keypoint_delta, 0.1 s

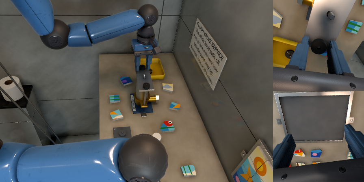R 29 524 164, 0 100 0, -29 0 96, 94. L 60 553 730, 0 100 0, -96 0 -27, 37. Base. Camera 722, 4 69 72, 100 -6 0

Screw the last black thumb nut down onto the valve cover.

R500500500 L500500500513501477487501523 B500500500
